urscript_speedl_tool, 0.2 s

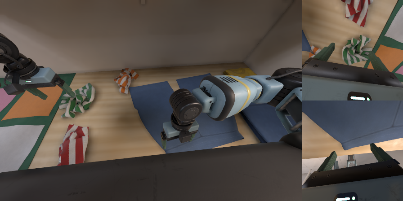R 108 438 104, 7 97 -25, 97 -1 25, 104. L -392 331 265, 0 100 4, -99 1 -10, 104. Base. Head -6 54. Camera 1302, 0 81 58, 100 0 0

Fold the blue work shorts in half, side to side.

speedl(in_tool([-0.002, -0.010, 0.022, 0.03, 0.01, -0.01]), a=5) # right
rq_move(21) # right
speedl(in_tool([-0.050, -0.135, 0.068, -0.01, -0.26, -0.08]), a=5) # left
rq_move(23) # left
set_base([0.000, 0.000, 0.00])
set_head([0.00, 0.00])
